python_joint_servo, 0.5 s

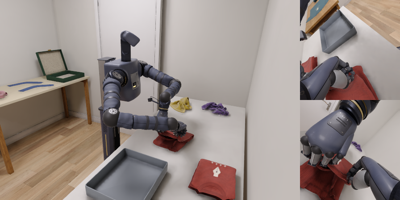R joints 54 60 -69 94 124 -53 -73, 498 -196 98, 4 30 -95, 13 94 31, 0, tips 13 44 122, 17 54 125, 4 53 125, -13 47 122, -27 50 109. L joints 72 -5 -88 87 73 -73 -1, 375 -177 98, 1 30 -95, 4 95 30, 0, tips 16 -45 122, 24 -56 126, 4 -52 124, -13 -49 122, -27 -50 109. Torso joints 706. Base. Camera 695 -1253 742, -32 88 -36, 94 35 2
right.servo_j([0.948, 1.042, -1.198, 1.634, 2.168, -0.923, -1.269])
right.gripper.move(0.000)
right.move_thumb(0.013, 0.044, 0.122)
right.move_index(0.017, 0.054, 0.125)
right.move_middle(0.004, 0.053, 0.125)
right.move_ring(-0.013, 0.047, 0.122)
right.move_little(-0.027, 0.050, 0.109)
left.servo_j([1.264, -0.095, -1.539, 1.514, 1.271, -1.273, -0.013])
left.gripper.move(0.000)
left.move_thumb(0.016, -0.045, 0.122)
left.move_index(0.024, -0.056, 0.126)
left.move_middle(0.004, -0.052, 0.124)
left.move_ring(-0.013, -0.049, 0.122)
left.move_little(-0.027, -0.050, 0.109)
torso.move(0.706)
base.move(0.000, 0.000, 0.000)

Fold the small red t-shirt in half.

right.servo_j([0.832, 0.993, -1.164, 1.490, 2.237, -0.972, -1.486])
right.move_thumb(0.019, 0.066, 0.111)
right.move_index(0.020, 0.036, 0.118)
right.move_middle(0.005, 0.046, 0.121)
left.servo_j([1.191, -0.172, -1.614, 1.380, 1.208, -1.225, -0.043])
left.move_thumb(0.018, -0.068, 0.110)
left.move_index(0.020, -0.039, 0.118)
left.move_middle(0.004, -0.045, 0.121)
